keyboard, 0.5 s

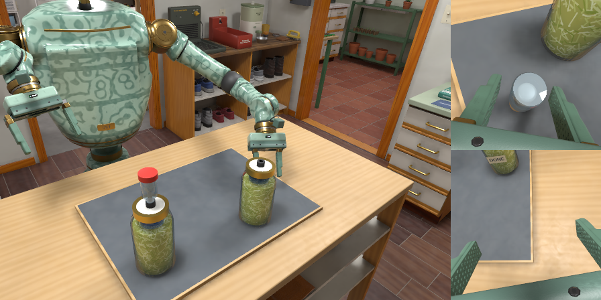R -394 398 688, 49 77 -42, -66 1 -75, 110. L 154 561 820, 7 72 -69, -99 -1 -10, 56. Base. Camera 1482, 2 51 86, 100 -4 0

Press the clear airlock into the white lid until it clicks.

L> f5 s4
